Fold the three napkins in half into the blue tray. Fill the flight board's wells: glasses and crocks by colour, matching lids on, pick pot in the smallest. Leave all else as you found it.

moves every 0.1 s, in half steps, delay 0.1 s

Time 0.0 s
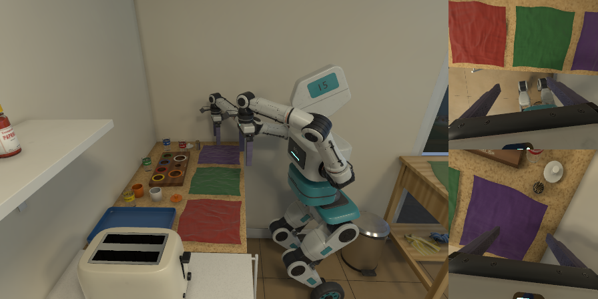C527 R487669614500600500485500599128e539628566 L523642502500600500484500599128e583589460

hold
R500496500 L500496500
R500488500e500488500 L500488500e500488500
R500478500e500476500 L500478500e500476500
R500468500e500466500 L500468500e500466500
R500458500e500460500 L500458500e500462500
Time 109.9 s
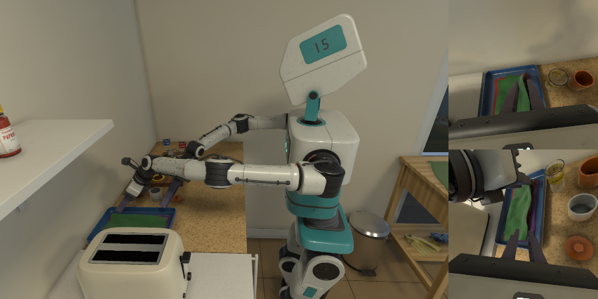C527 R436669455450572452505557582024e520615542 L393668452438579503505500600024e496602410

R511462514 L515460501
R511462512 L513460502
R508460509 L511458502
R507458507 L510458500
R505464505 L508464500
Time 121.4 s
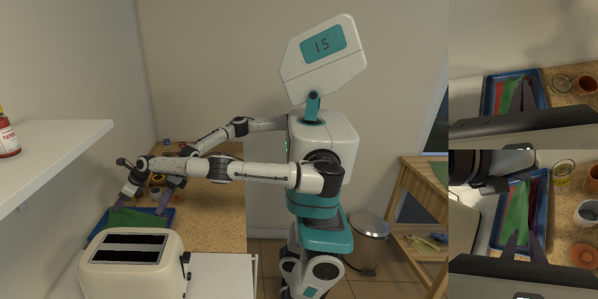C527 R431674450451579462505546589027e518614528 L388669451439579503505500600002e497604418

R495518497
R493518495
R491516494
R491512494500500500497
R495506495
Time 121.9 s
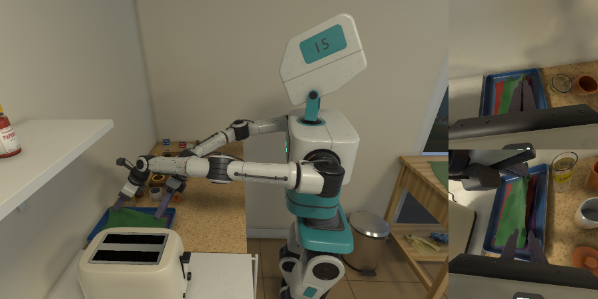C527 R429679450451579463505545589027e518617524 L388669451439579503505500600002e497605418

R498502498
hold
hold
hold
hold
R500502498500500500493
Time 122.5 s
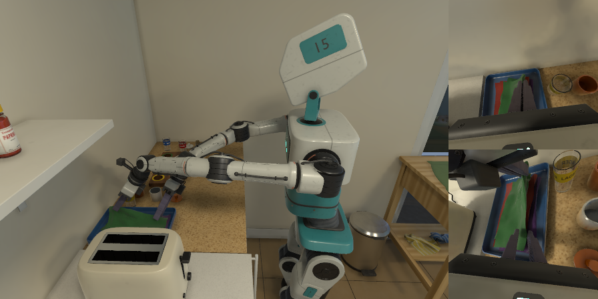C527 R429680449451579463505545589024e518617523 L388669451439579503505500600002e497605418

R500502498500500500486
R499502496
R500502498500500500495
R500502498500500500495
hold
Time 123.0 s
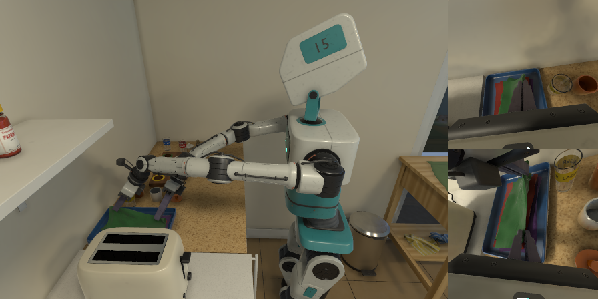C527 R428681449451579463505545589008e518618522 L388669451439579503505500600002e497604418

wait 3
R500494500
R500488498
R500484498
R501482496
R501478496
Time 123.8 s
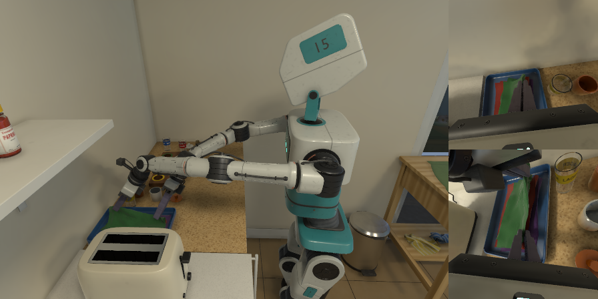C527 R429679448452579463505545589008e518617522 L388669451439579503505500600002e497604418

R501476494
R501480494 L498502502498498502500
R501486496
R501492496
hold
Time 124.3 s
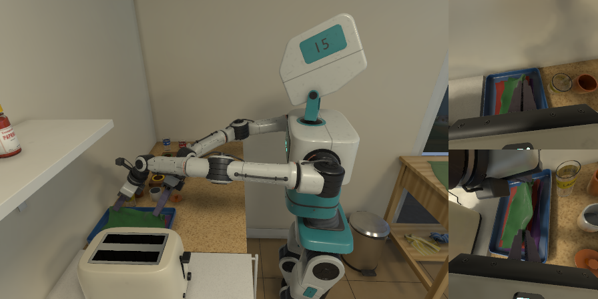C527 R429674448451579462505545589008e518615523 L389669451440580504506500600002e497604417

hold
R503494495494500499500 L496498499
R505490495486502501500 L495492495499494506500
R506488499482502503500e501506538 L494484489497494507500
R507484497480502504500e504504542 L495480485499496504500
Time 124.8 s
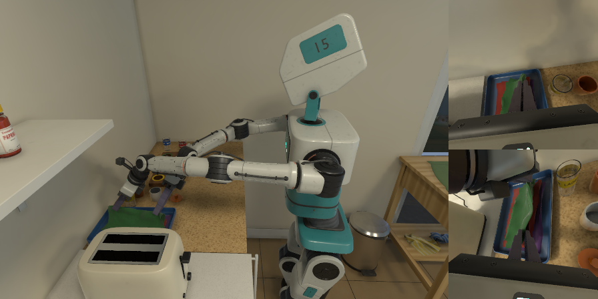C527 R429673447450575457505552585008e518616525 L388668450438579503504500600002e497603417

R505480493484500501500 L496476480
R502476487492500500500 L498476478
R499476484 L500480480
R500474482498500500500 L499482482
R500476482 L499484484
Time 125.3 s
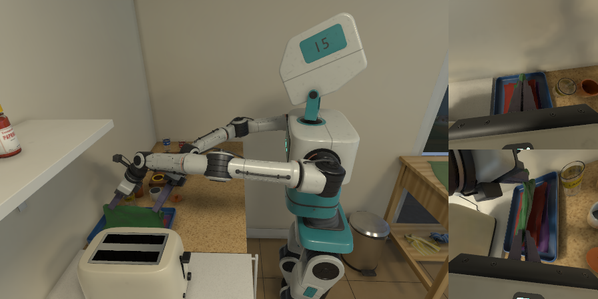C527 R430666444449570450504560580008e518615530 L387662445437578502503500600002e497598411

R500478480498500500500 L501484484
R500478478 L500484482
R500476478 L500484480
R500476478 L500482480
R500478478 L500482480
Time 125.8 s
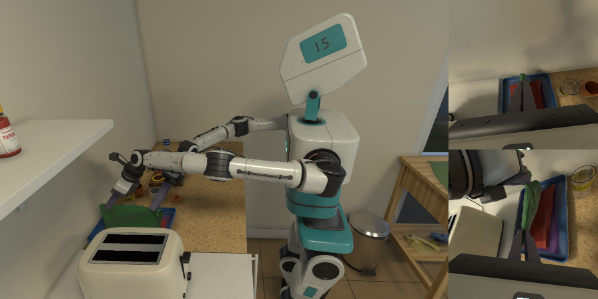C527 R430660438449569449504561579008e518612526 L387657440437578502503500600002e497594407

R500480478 L500484480
R500480478 L500484480
R500480478 L500482478
R500480478 L500480478
R502478477 L500482480
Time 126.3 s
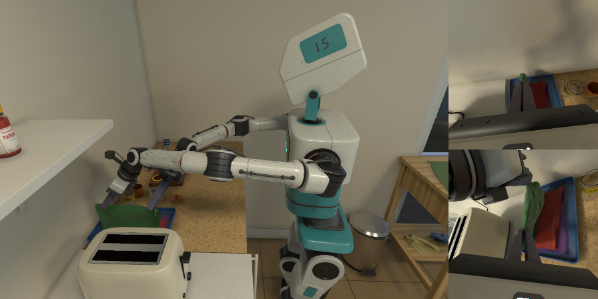C527 R430654432449569449504561579008e517609520 L387652434437578502503500600002e497591401

R500476480 L500482482
R500474482 L501478484
R499476486 L499478484
R500480490 L500484488
R499486494 L499490494
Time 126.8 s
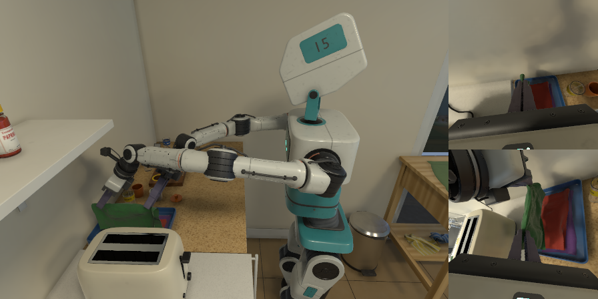C527 R430648427449569449504561579008e518606514 L387647429437578502503500600002e498588398

R499492496 L500494498
hold
hold
hold
hold
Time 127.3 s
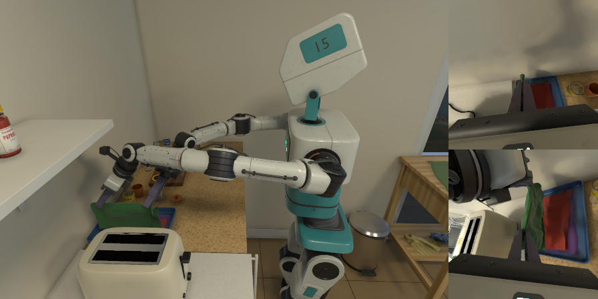C527 R430646426449569449504561579008e518605512 L387646428437578502503500600002e499588397

hold
hold
hold
hold
hold
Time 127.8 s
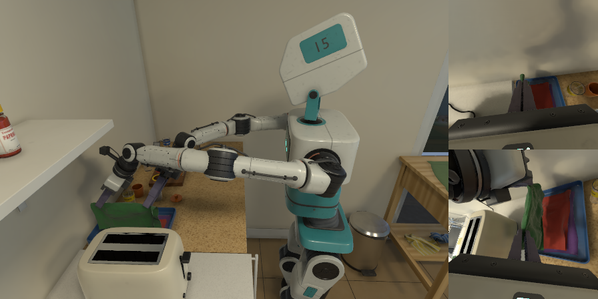C527 R430646426449569449504561579008e518605513 L387646428437578502503500600002e498588397

hold
hold
hold
hold
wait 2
R500502498 L499500496
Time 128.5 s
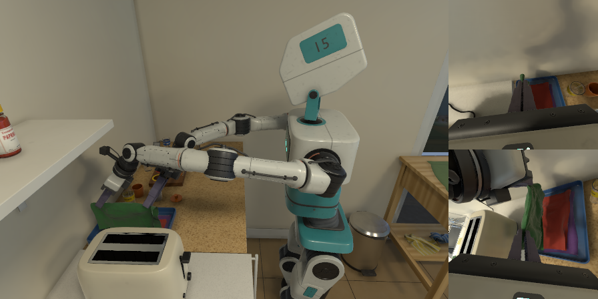C527 R430646426449569449504561579008e518605513 L387646428437578502503500600002e498588397

R499504494 L500502492500502498500
R500508490498498500500 L500506488
R500510488 L499508486
R498512492 L500510490500502498500
R499512494 L500512492
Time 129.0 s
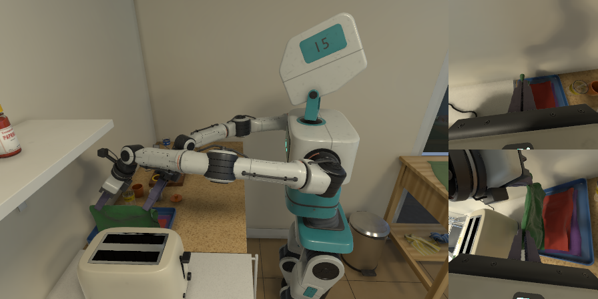C527 R430648424449569448504562579008e518606511 L387647426438578502504500600002e498588396

R499514496e502500498 L501514496
R502516500 L500516502
R501514504 L501514504
R499512506 L499512506
R500510510 L500510510
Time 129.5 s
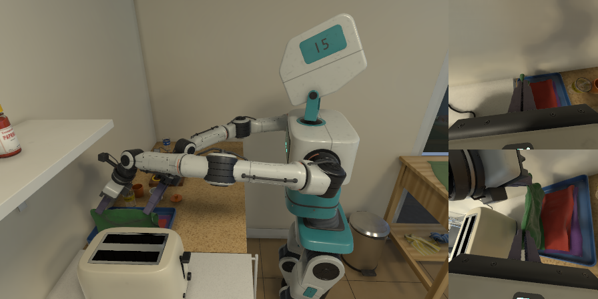C527 R430652424449569448504562579008e518607510 L387651426439579503505500600002e498590395

R500508512 L500508512
R501508514 L501506514
R503508514 L501506514
R501506514 L501508514
R501508514 L500508512
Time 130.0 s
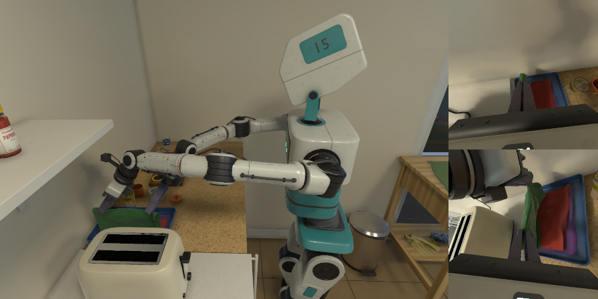C527 R430654427449569448504562579008e518609514 L387653429439579503505501600002e498592398

R500510510 L502510510
R499514506 L501514506
R501516504 L501516504
R501516504 L498514502
R500512502 L500510502
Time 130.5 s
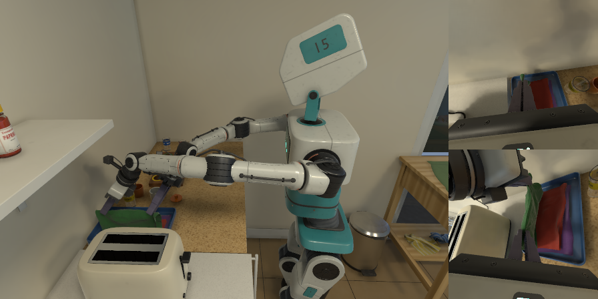C527 R430658429449569448504562579008e518611517 L388656431439579502505501600002e497593399

R500506500 L500508502
R500502498
L500502500
R500500500
hold
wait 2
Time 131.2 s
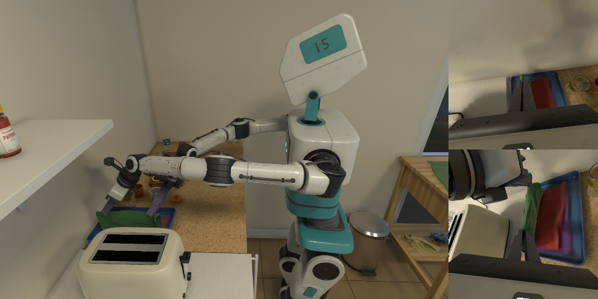C527 R430659430449569448504562579008e518612517 L388658431439579503505501600002e497594399

R500496502 L500496502
R501494504 L501492504
R502490508 L502490510
R502488510 L500490512
R500488512 L501488514
R501490514 L500488512
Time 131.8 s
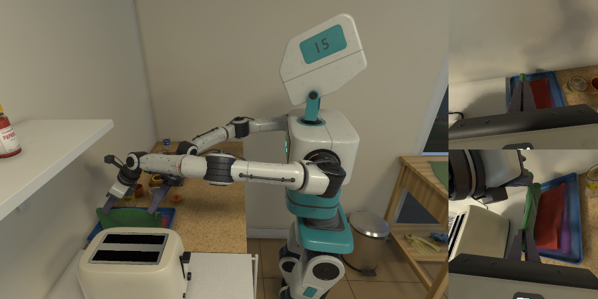C527 R430657431449569448504562579008e518611519 L388656433439579503505501600002e497593400

R501492514 L500490512
R501492514 L501492514
R501494514 L501494514
R501496514 L501494516
R501498516 L501496516
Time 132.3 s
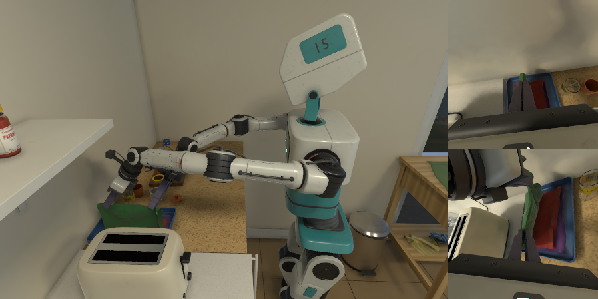C527 R430655435449569448504562579008e517610523 L388653437439579503505501600002e497592403

R501498516 L499498516
R501500516e499494515 L499500516
R501500516 L501502516
R500500512 L500500510
R500500508 L499500506
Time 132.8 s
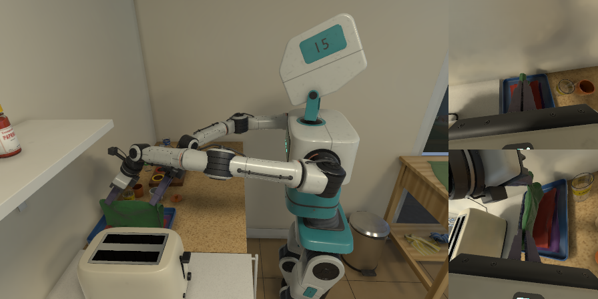C527 R431655439449569448504562579008e517609528 L388653441439579503505500600002e497593407

L501500506
hold
L500500500
hold
L500502500502500500500
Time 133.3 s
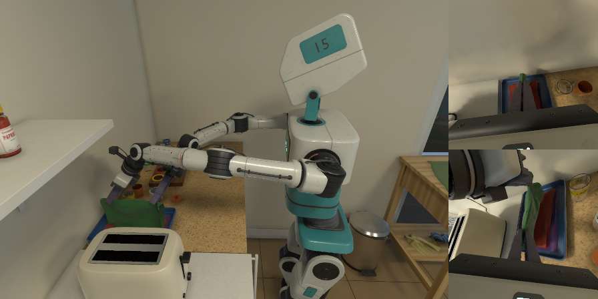C527 R431655440449569448504562579008e518609529 L388653442439579503505501600002e497593408

hold
hold
hold
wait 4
R500494500 L500494498
R500490498 L499490496
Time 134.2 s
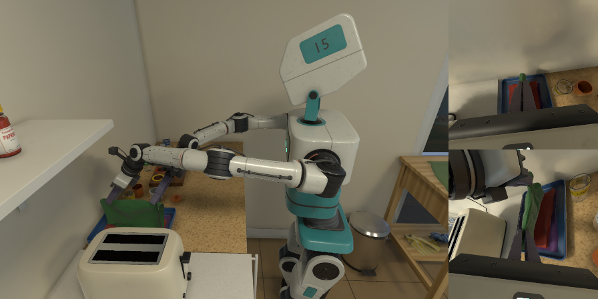C527 R431654440449569448504562579008e518609529 L388653442439579503505500600002e497593408

R499486496 L499486496
R499482494500502500500 L501484494
R498482492 L500482492
R500484490 L500484490
R499488486 L499488486
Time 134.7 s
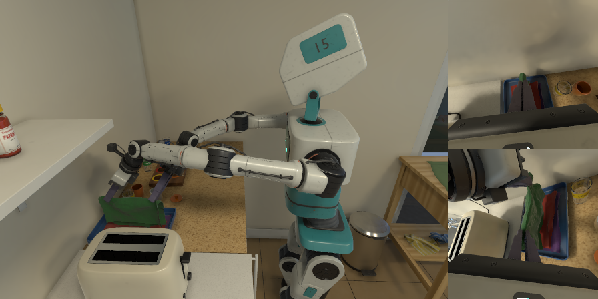C527 R431650439449569449504562579008e517607527 L388649441439579503505500600002e497591406

R499490484 L499492482
R499492482 L498494480
R499494482 L499494482
R500496480 L499496482
R499498482 L500496480
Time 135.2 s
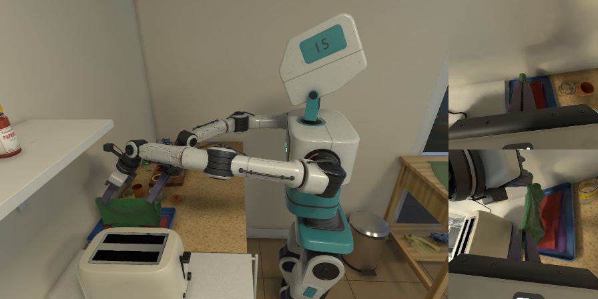C527 R430648434449569449504562579008e517606523 L388647436439579503505500600002e498590403

R499498482 L500498480
R499498484 L498498480
R500500482 L499500482
R499500484 L499500482e506490489
R499502484 L500502480e505492485
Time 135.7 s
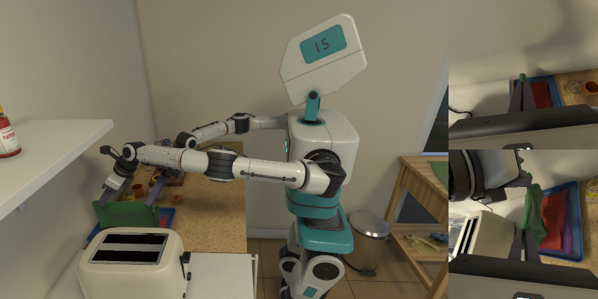C527 R430648429449569449504562579008e517606517 L388646431439579503505500600002e498589399

R499502484 L500502480
R499504484 L499504482
R499504484 L499504482
R499506486 L500506480
R499508486 L500508482
